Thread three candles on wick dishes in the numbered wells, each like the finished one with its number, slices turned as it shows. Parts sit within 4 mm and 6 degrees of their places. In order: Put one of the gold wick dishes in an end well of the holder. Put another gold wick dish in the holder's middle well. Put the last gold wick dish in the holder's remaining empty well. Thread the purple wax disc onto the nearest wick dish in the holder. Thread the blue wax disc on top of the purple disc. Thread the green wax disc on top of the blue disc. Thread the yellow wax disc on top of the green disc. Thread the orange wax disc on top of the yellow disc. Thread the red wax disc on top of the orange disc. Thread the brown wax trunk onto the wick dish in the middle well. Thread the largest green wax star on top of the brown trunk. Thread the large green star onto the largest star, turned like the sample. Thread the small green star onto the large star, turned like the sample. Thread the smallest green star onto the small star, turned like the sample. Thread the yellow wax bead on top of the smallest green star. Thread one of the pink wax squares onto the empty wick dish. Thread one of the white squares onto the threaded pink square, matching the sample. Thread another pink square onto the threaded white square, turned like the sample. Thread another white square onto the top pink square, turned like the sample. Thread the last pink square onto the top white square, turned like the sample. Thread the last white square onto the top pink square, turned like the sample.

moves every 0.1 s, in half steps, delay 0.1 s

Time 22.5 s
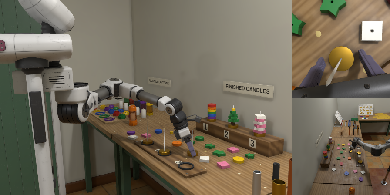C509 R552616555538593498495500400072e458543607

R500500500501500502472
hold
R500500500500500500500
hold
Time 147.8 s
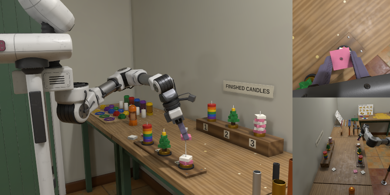C509 R539586515538593498494500400039e474531596

R500546500
R500554500
R500554500
R500548500
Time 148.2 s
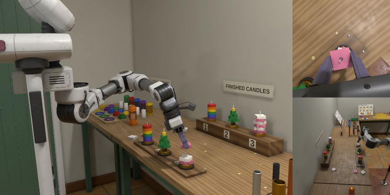C509 R539595515537593498494500400039e475534597

R499536498
R499524498500500500513
R500510500
hold
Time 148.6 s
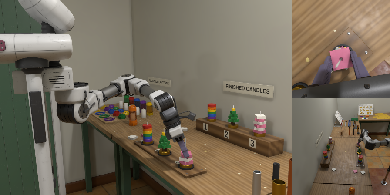C509 R538603515538593498494500400039e476538597

hold
hold
hold
hold
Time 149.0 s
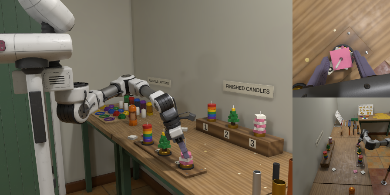C509 R538603515538593498494500400052e476538597

hold
R500478500500500500508
R500452500
R499426503500494500500
R496410509500488500500
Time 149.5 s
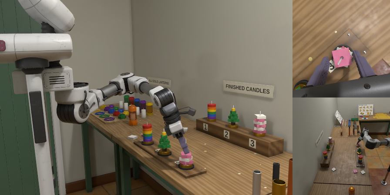C509 R538594515538593499496500400052e475533596

R481418535500486500500
R464438564500484500500
R450464591500480500500
R442484605500476500500
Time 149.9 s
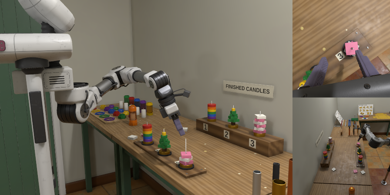C509 R532580528538593503509500400060e461527602

R441492611500474500500
R439494612501474502500e379518536
R439494612501472502500e378522527
R439494612500470500500
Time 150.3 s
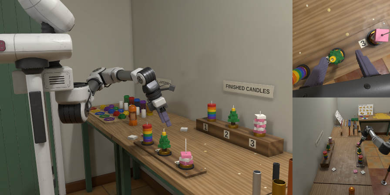C509 R520578549537593510526500403060e441529609

R439492612500470500500
R437492611501470502500
R438492610501470502500
R439494612501470502500
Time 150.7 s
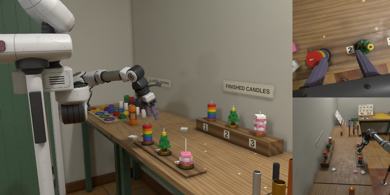C509 R505576576533593518549500413060e408535610

R441494611500470500500
R444492604500472500500
R453496585501478502500
R464504564501482502500
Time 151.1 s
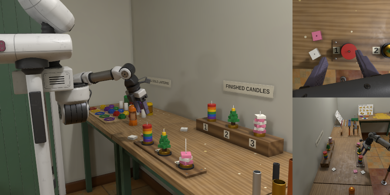C509 R494575597529593524564499423060e393538606

R472528550500484500500
R473552547500484500500
R470576554501482502500
R468590562503480501500
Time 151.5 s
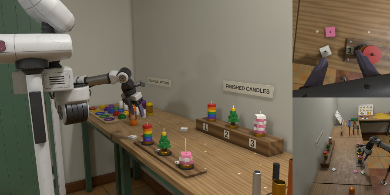C509 R487585610525593528574500433060e383544603

R466592563502482499500
R468584559500484500500
R474564546500488500500
R483544529500494500500
